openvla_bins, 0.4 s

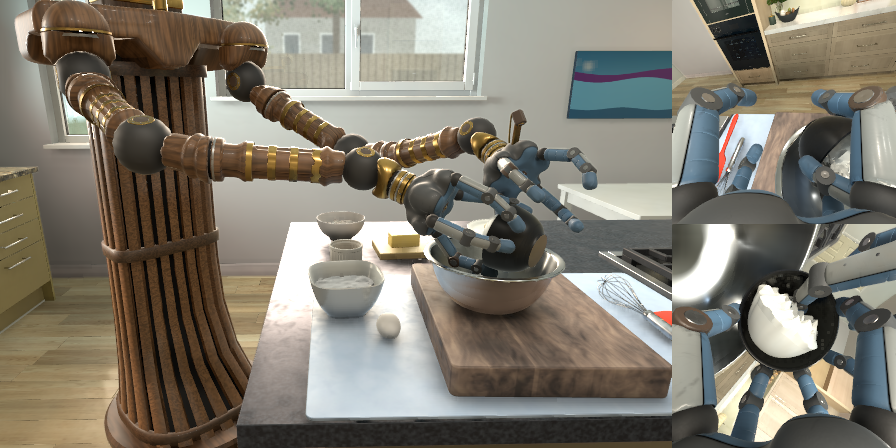R 282 18 754, 82 43 -38, 14 -79 -60, 87, tips 0 -83 180, 95 2 181, -2 24 185, -23 -4 185. L 378 -24 777, 25 60 -77, -76 -37 -53, 109, tips 0 65 179, 64 0 179, 0 -64 179, -63 -2 179. Camera 435, 0 -96 -28

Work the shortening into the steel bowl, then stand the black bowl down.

127 126 130 122 129 122 94 128 119 127 128 128 128 128 128 128 128 128 128 116 122 140 128 128 128 143 128 128 128 128 128 128 128 128 128 127 129 128
